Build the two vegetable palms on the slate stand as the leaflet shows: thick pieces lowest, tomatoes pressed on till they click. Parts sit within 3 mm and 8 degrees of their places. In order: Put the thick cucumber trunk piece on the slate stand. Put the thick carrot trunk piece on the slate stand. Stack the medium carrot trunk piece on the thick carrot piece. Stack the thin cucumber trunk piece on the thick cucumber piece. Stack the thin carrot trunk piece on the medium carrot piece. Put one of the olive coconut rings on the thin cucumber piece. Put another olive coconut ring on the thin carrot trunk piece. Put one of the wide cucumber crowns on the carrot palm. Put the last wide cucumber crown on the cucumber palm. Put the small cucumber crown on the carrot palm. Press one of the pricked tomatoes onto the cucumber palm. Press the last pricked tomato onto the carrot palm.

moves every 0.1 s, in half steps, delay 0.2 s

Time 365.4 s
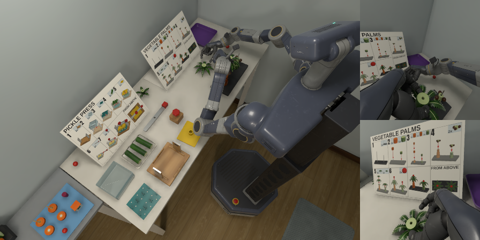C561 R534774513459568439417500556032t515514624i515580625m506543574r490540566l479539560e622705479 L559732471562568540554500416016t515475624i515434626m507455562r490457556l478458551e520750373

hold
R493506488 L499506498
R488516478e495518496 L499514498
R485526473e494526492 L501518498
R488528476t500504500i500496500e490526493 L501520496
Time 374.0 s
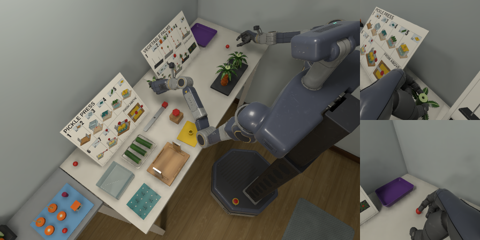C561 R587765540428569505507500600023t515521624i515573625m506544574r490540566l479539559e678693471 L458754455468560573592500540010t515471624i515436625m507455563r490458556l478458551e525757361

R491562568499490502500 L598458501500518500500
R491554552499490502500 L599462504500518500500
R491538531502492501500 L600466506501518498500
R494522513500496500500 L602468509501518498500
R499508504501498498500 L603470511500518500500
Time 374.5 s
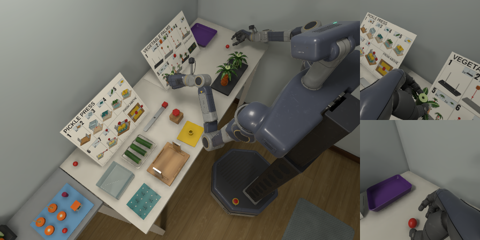C561 R584780556427568497496500600027t515518624i515575625m506544575r490540567l478539560e659702479 L485743456481560578597500524010t515471624i515436625m507455562r490458556l478458551e531760360

L601472511500518500500e499496516
L601476512500516500500
R499498496 L599478516500516500500
L601478517500516500500
L601480517502516501500
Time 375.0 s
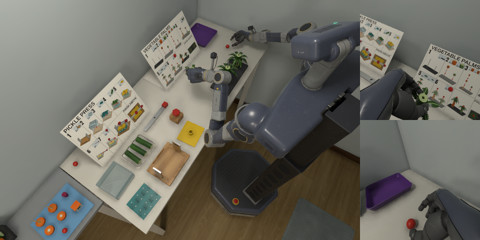C561 R584781557427568496495500600027t515518624i515575625m506544575r490540567l478539560e657703479 L514736459493560580600500509010t515471624i515436625m507455562r490458556l478458551e533759364

L601482519502516499500
L600486521501516498500e504482543
L600488523500516500500
L598490522502516501500
L589494522502516499500
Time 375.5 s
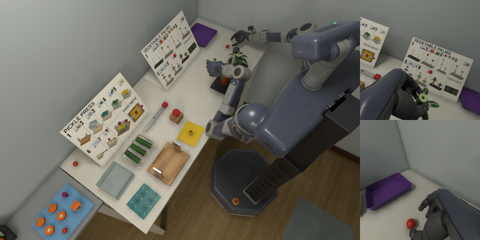C561 R584781557427569497495500600027t515518624i515575625m506544575r490540567l478539560e658702479 L540732465504560580600500495010t515471624i515436625m507455562r490458556l478458551e535756373

L574498519501514498500
L549500512500510500500
L526502503500508500500
L511500499
hold
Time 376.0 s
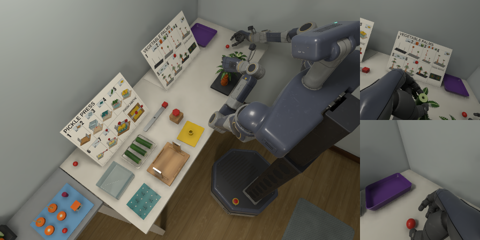C561 R584781557427568497495500600027t515518624i515575625m506544575r490540567l478539560e657702479 L560731470514559579599500483010t515471624i515437625m507455562r490458556l478458551e540753382

hold
L499500498
hold
R495502496 L499502498
R485510496 L497508497
R476520495 L497516497
R472526496 L499518498e495506488
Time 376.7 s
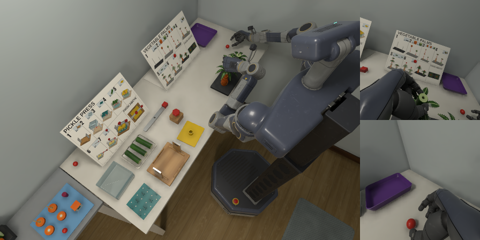C561 R583782557427568497495500600027t515518624i515575625m506544575r490540567l478539560e656704479 L560732471515559579598500482010t515471624i515437625m507455562r490458556l478458551e540754381

R476528495t500505500i500496500 L499524498e494508486
R488524497 L499536498
R497514497t500505500i500496500 L501540496
R501504496t500504500i500496500 L501534496
Rt500504500i500496500 L499524496t500495499i501505499r500499500
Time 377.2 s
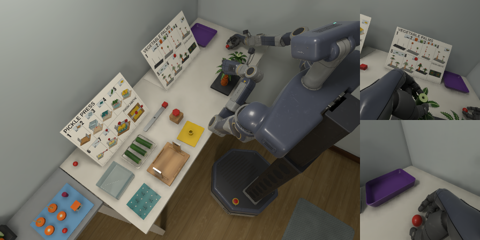C561 R578789557427568496495500600021t515522624i515572625m506544575r490540567l478539560e651710479 L560740471514559579598500482010t515471624i515437625m507455562r490458556l478458551e540757375

Ri500496500 L499512496t500499500i500501500r500499500
Rt500504500i500496500 L499502498t500501500i500499500r500501500
Rt500504500i500496500 L499494498t500503500i500498500r500501500
Rt500504500i500496500 L501492498t500504500i500497500
Rt500501500i500499500r500500499 Lt500506500i500494500m500500502r500500501l500501501
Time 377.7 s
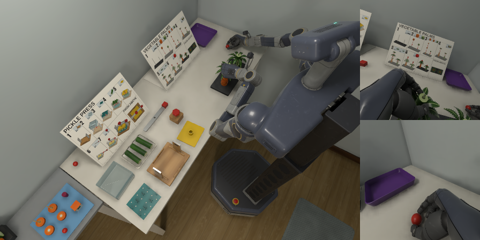C561 R578789557427568497495500600014t515526624i515567625m506544575r490540567l478539560e651710479 L560744471514559579598500482012t515472625i515435626m507455562r490458556l478458551e540758373

R499498496t500505498i501495498m500500498r500500498l501500498 Lt500507500i500492500m500501506r500502503l500500503
Rt500508498i501492498m500500497r500500497 Lm500502507r500501506l500501504
Rm500500497r500500497l501500497 Li500496500m500501507r500501504l501503504
Rt500508498m500500497r500500497 L499498496m500500506r500500503l501502505
Rm500500497r500500497l501500497 Lr500500502
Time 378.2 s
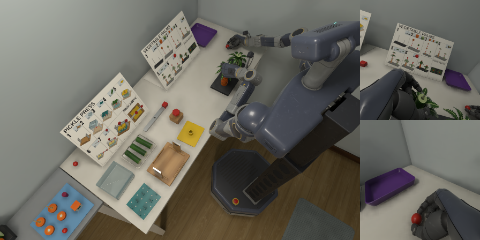C561 R578789557427569497495500600011t515528624i516565625m506544572r490540564l479539558e651710479 L560744471514559579598500482024t515481625i515426626m507457569r490460561l478459554e540758374

Rm500500497r500500497 Lr500500502
Rm500500497r500500497l500500498 Lr500500502l500500502
Ri501492498m500500497r500500497l500500498 Lr500500502
Lr500500502
Rt501507499m500500497r499501498l500501498
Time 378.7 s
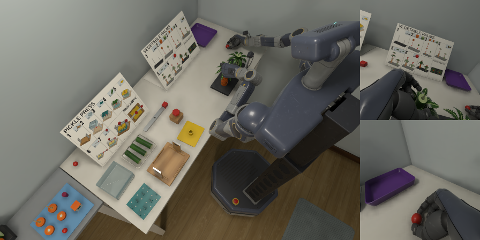C561 R578789557427568497495500600011t515529624i516565625m507544567r491540559l479539554e651710479 L560743471514559579598500482025t515481625i515425626m507457574r490460565l478461560e540758373

R499496498t501509498i501491497m500500497 L499498498
R499488498t502521493i503479492m500500499r499502500 L498486493
R499476496t504534485i506468485r500502500l500501500 L497470489500498500500t500501500i500499500
R502462486500506500500t505539481i507464481m500501500r500502499l500501499 L484464477500494500500
R503450474500514500500i508463481m500501499 L467470463498490501500
R507438454500522500500 L446474449496490501500
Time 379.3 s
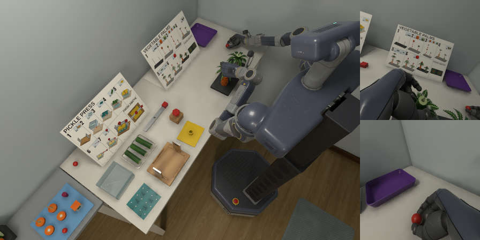C561 R578786556427569497496500600009t515530624i515564625m507544564r490542558l478541552e654706479 L559739469514559579599500483026t515482625i515425626m507457574r490460566l478461560e540757375

R509430434500526500500m500500499r500501499 L429478436496492501500e483510464
R508426421500524500500e578498468 L421482429496492501500
R506430414501522498500 L418486430
R507436410500522500500 L418488432498494499500
R508442409500518500500e538502476 L418490430496494501500
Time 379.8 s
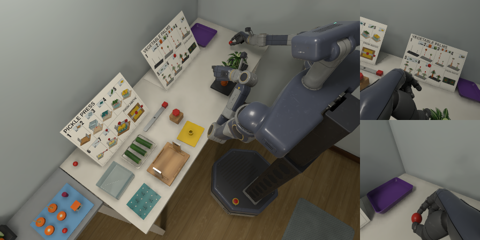C561 R580768542429569513518500598008t516531623i515564625m507545563r490543556l478541551e676704471 L541733454507562578600500491027t515482625i515424626m507457574r490460566l478461560e537761364

R510448407500514500500e531496480 L418492430496494501500
R509454405499514502500e523498484 L420492431498494499500
R509462405499510502500e519504485 L420494431498494499500
R508472409499506502500e515510485 L418496430498494501500
R505486431499504502500e507508492 L418496430498494501500
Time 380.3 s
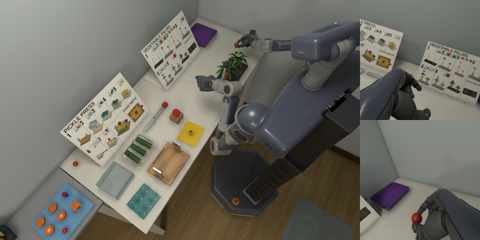C561 R583753517432568525534499594008t516531623i515564625m507545563r490543556l478541551e685705465 L519731435503564577600500496027t515482625i515424626m507457574r490460566l478461560e541764350

R503498453e499508496 L419498429498492501500
R499504475498500499500t504535484i508463482e501510498 L419500429496492499500
Rt503527489i506470487m500501499r500500499l500501499e498504501 L418500430496490499500
Rt501520494i504477492m500501498r499501498 L418502430498490501500
Rt501516495i503482494 L421504429498490501500
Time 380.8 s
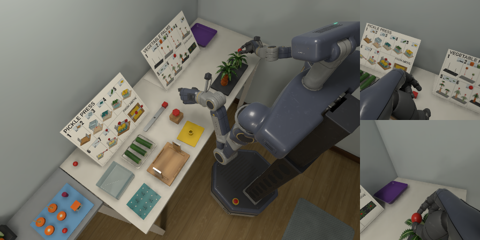C561 R585751504432568527537500593008t516531623i515564625m507545563r490543556l478541551e686707463 L496731416499567575600500502027t515482625i515424626m507457574r490460566l478461560e544765345

R501498496m499500500 L421506427498488499500
Rm500500501r500499500 L421508427498486499500
L423510428498484499500
L423514428498480499500
L425516428498478501500
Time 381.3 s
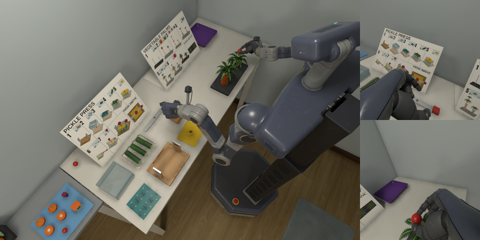C561 R584751504432568526536500593010t515529624i515564625m506546562r490543555l478542550e686706463 L473733397491568573599500513027t515482625i515424626m507457574r490460566l478461560e541764343

L429520429498476501500
L437522436500476500500
L447520445500478500500
L462516460500482500500e496500491
L476510474500488500500
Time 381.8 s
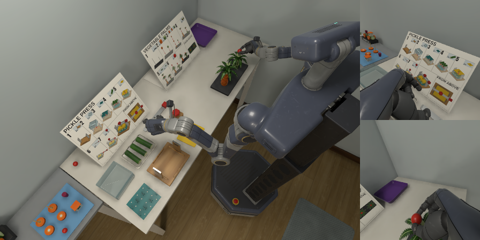C561 R584751504432568526536500593010t515529624i515564625m507546562r490543555l478542550e686706463 L454738380478569569595500531027t515482625i515424626m507457574r490460566l478461560e539764342

L489504486499494502500
L497500495
L501500498500498500500
hold
hold
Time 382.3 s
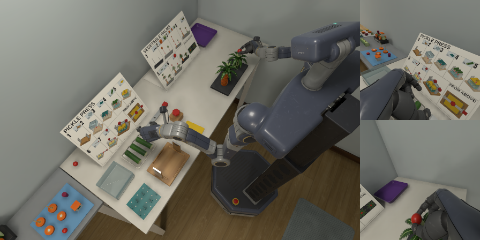C561 R584751504432568526536500593010t515529624i515564625m507546562r490543555l478542550e686706464 L448740374471569566592500540027t515482625i515424626m507457574r490460566l478461560e539764341

hold
hold
R501500498
R502502499
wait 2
R502506499
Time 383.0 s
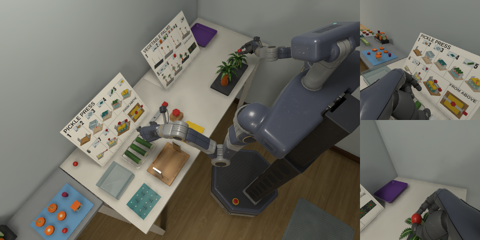C561 R585751504432568526536500593010t515529624i515564625m507546562r490543555l478542550e686707463 L448740374471569566591500541027t515482625i515424626m507457574r490460566l478461560e539764341

R502514499
R502516501
R500516500
R501514498
R501514496
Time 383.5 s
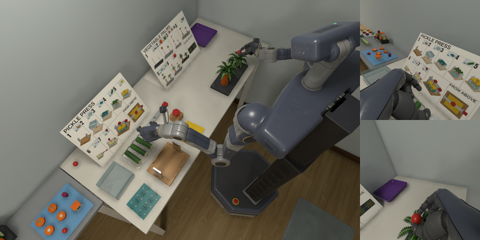C561 R585754504432568526536500593010t515529624i515564625m507546562r490543555l478542550e686709463 L448740374471569566591500541027t515482625i515424626m507457574r490460566l478461560e539764341

R502516499e498506499
R502516499e498506499
R501520498t501522492i504479492r500500501e496510499
R501524498t500526490i504475490e496512499
Rt500530488i505471487
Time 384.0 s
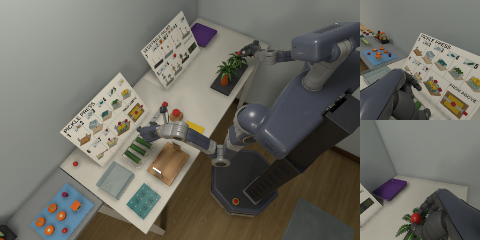C561 R585757504431568527536499593010t518530624i516564625m507546562r490543555l478542550e686711462 L448740374471569566591500541027t515482625i515424626m507457574r490460566l478461560e539764341

Rt501533486i506468485
Rt501536483i507465482
Rt501537482i507464481
Rt500529488i505472487
R498506501t499510497i501490497
R498498501t499499500i499501500
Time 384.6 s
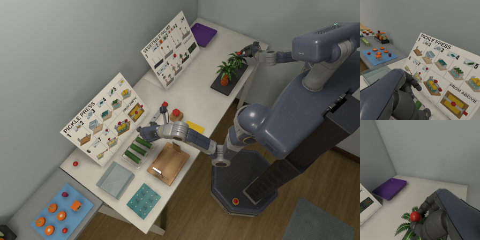C561 R585758504431568527536499593008t520531623i516563625m507546562r490543556l478542550e686712461 L448740374471569566591500541027t515482625i515424626m507457574r490460566l478461560e539764341

R498496501t500498500i500502500
R499496502t500497500i500503500
R500496500t500497500i500503500
R501494498t498490500i500510500m500499505r500498503l501498503
Rt497489500i500508500m500499506r500497504l501497504
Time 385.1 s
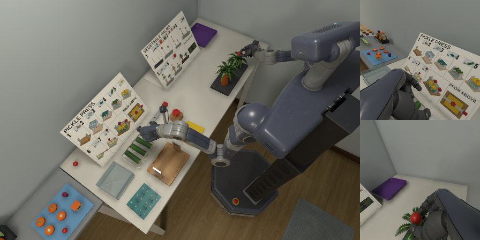C561 R585757504432568526536500593015t519526624i515568625m507546562r490543556l478542550e686711462 L448740374471569566591500541027t515482625i515424626m507457574r490460566l478461560e539764341

R503494497t497493500m500500506r500498507l500499504
R512482495m499500506l500499503
R521466492t499497501i500504501m499499505r500499503l500501504e519470493
R535446485t499492501i500509501m500499504r500500502e530452484
R549428483500502500500i500508500r500500502l501500502e541436472
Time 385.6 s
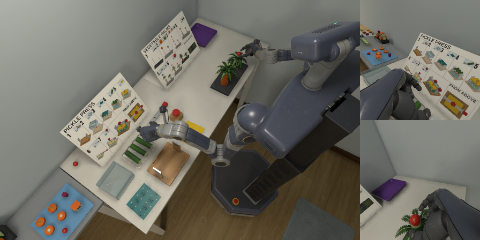C561 R587753503432568526536500593029t516516624i515576625m506544572r490540563l478540556e689708461 L448740374471569566591500541027t515482625i515424626m507457574r490460566l478461560e539764341

R558418486499504498500e548422462
R562416487499504496500m500500501r500500502l500499501e548410449 Le500500500
R565418490499504496500r500500501l500499501e550404435
R571422491497504495500
R579430494497508495500
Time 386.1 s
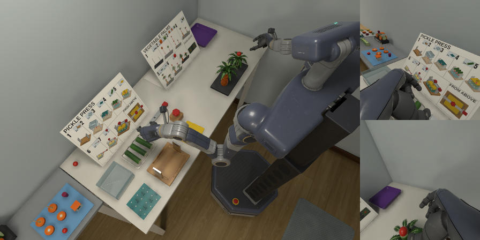C561 R603732500435570528539500592040t515509625i515584625m506544574r490540566l478539559e702685448 L448740374471569566591500541027t515482625i515424626m507457574r490460566l478461560e539764341

R579444494497510495500e536474406
R553466497499506496500e532578447
R532490499501504498500e512666489
R525504501498506499500e496666501
R523506500e485612494
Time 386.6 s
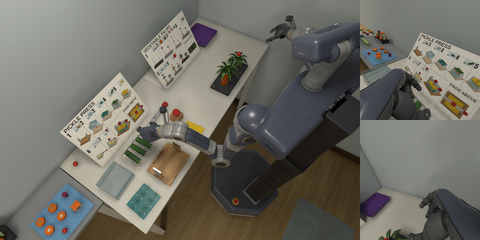C561 R619719499439573531545499589040t515509625i515584625m506544574r490540566l478539559e710683430 L448740374471569566591500541027t515482625i515424626m507457574r490460566l478461560e539764341

R520504497500504500500e487580488
R520500495501504498500e481572493
R520500495501504498500e476572495 L501498496500500500500
R520502497500504500500e474566495
R521502498500504500500e473554492
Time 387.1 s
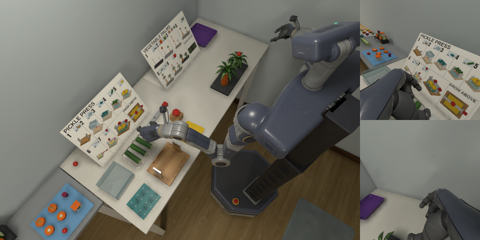C561 R626720499441574533549499587040t515509625i515584625m506544574r490540566l478539559e706718428 L448740374471569566591500541027t515482625i515424626m507457574r490460566l478461560e539764341

R526506497500506500500e464568487 L501500498
R535520495500510500500e430612476
R542532493500512500500e396636464
R543538494500512500500e379624457
R542544493501512502500e364606450
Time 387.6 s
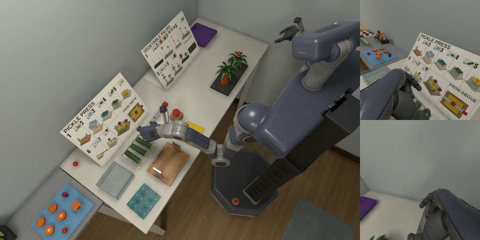C561 R634725499443574537555500584040t515509625i515584625m506544574r490540566l478539559e690744422 L448740374471569566591500541027t515482625i515424626m507457574r490460566l478461560e539764341

R540552493501512502500e350588444
R540556491502512501500e346564443
R541562489504514501500e340540441
R543572489503516503500e338518441
R543578489503516505500e355498446
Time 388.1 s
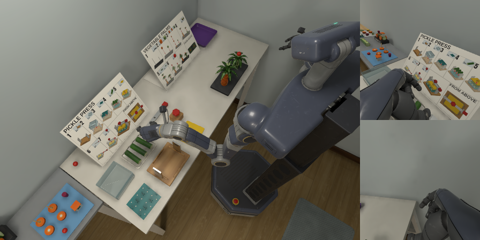C561 R645739497446572545564500577040t515509625i515584625m506544574r490540566l478539559e649766407 L448740374471569566591500541027t515482625i515424626m507457574r490460566l478461560e538764341

R541580489503514503500e387486453
R536572490503512503500e424484461
R526550491503510503500e458488471
R516528494502506501500e480494482
R509512498e494498492
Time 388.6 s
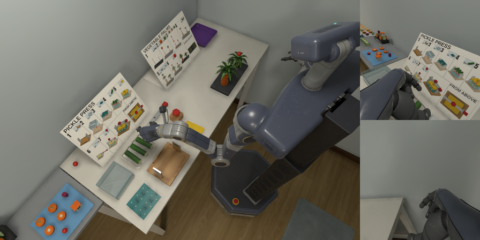C561 R655758495450568553573500569040t515509625i515584625m506544574r490540566l478539559e622763395 L448740374471569566591500541027t515482625i515424626m507457574r490460566l478461560e539764341

hold
hold
R501498498
hold
B500502500
B498509501
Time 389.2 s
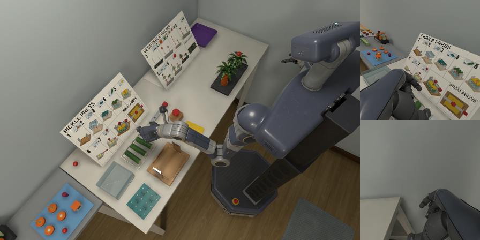C561 R656760495450568554573500568040t515509625i515584625m506544574r490540566l478539559e621763394 L448740374471569566591500541027t515482625i515424626m507457574r490460566l478461560e538764341

B496521502
B494533504
B493543505
B491551506
B490557506
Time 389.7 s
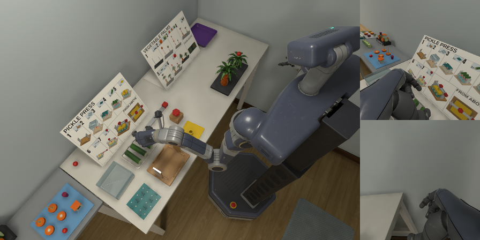C561 R646760486450568553573500569040t515509625i515584625m506544574r490540566l478539559e611763384 L439740362470569565591500542027t515482625i515424626m507457574r490460566l478461560e530764330

B489560506
B489560506
B489557506
B491552506
B492545505
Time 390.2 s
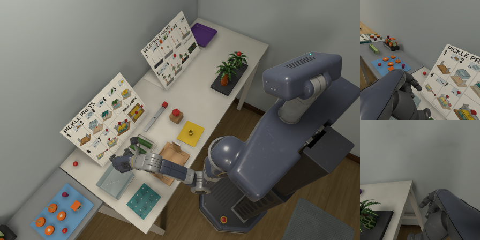C561 R620760461449568552571500570040t515509625i515584625m506544574r490540566l478539559e589763359 L416740333469569565590500544027t515482625i515424626m507457574r490460566l478461560e509764304

B494536504
B496524503
B498512501
hold
hold
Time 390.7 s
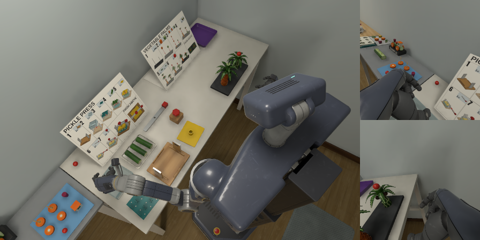C561 R607760448448568551570499571040t515509625i515584625m506544574r490540566l478539559e578763347 L405740317468569565589499545027t515482625i515424626m507457574r490460566l478461560e498764290

hold
hold
hold
hold
hold
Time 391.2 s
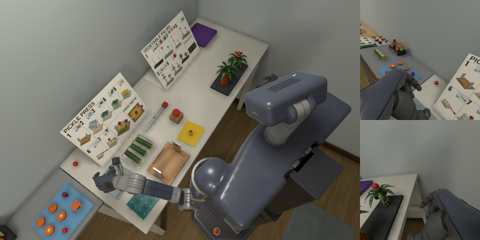C561 R607760449448568551570500571040t515509625i515584625m506544574r490540566l478539559e578763346 L405740318468569564589500545027t515482625i515424626m507457574r490460566l478461560e498764290

hold
L493504504500496500500
L481512509498490499500
L464524517498484499500
L448536522498480499500
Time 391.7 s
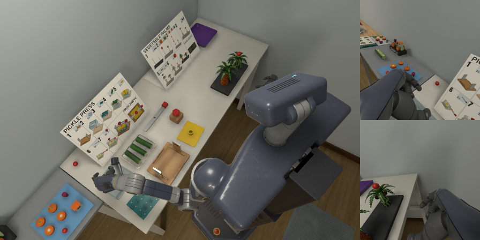C561 R608760449448568551570500571040t515509625i515584625m506544574r490540566l478539559e578763346 L404741319466569564588500547027t515482625i515424626m507457574r490460566l478461560e497764290

L434544527496480499500
L425550530496480499500
L420554531498484499500
L421556529500490500500
L421558527
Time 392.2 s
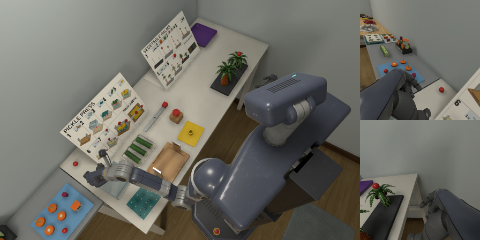C561 R607760449448568551570500571040t515509625i515584625m506544574r490540566l478539559e578763346 L384754327457572555578500562027t515482625i515424626m507457574r490460566l478461560e489761293

L421558527
L419558527500502500500
L422558525500504500500
L427556523499504502500e446466507
L436552521499506502500
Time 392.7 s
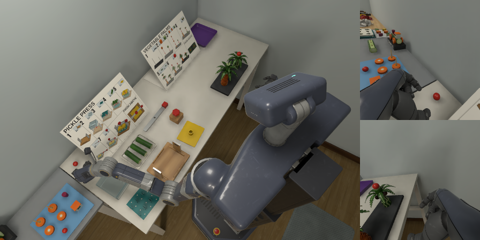C561 R607760449448568551570500571040t515509625i515584625m506544574r490540566l478539559e578763346 L361771335457572555578499562027t515482625i515424626m507457574r490460566l478461560e476755297

L454538514
L474522511
L490508505
hold
L502498499
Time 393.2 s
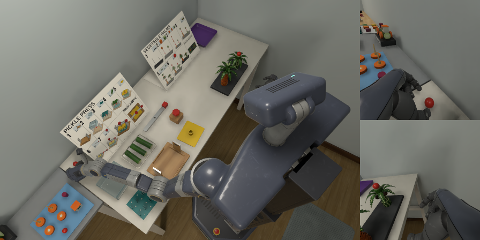C561 R607760449448568551570500571040t515509625i515584625m506544574r490540566l478539559e578763346 L350781339459572556580500560027t515482625i515424626m507457574r490460566l478461560e467748300

hold
L500500500
L494508507
L489516516
L486524519
L486528519t500495500i500505500
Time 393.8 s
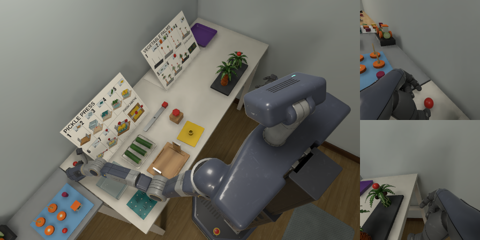C561 R607760449448568551570500571040t515509625i515584625m506544574r490540566l478539559e578763346 L349782340458572556580500560027t515482625i515424626m507457574r490460566l478461560e465746301

L493526510t500494500i500506500
L499518504t500494500i500506500
L502508499t500495500i500506500
Lt500495500i500506500
Lt500495500i500506500
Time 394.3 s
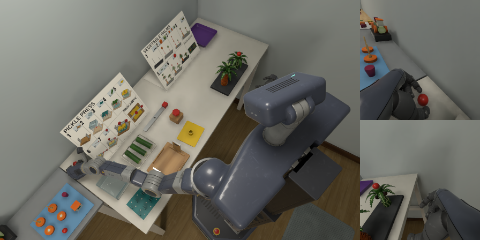C561 R607760449448568551570500571040t515509625i515584625m506544574r490540566l478539559e578763346 L346789344458572556580500560018t515476625i515430626m507457574r490460566l478461560e462743304

Lt499495500i500506500
Lt499497499i500504499
Lt500493498i501508498m500500498r500499498l501500498
Lt500491497i501509497m500500497r500500497
Lt500493498i501506498m500500497r500500497l501500497
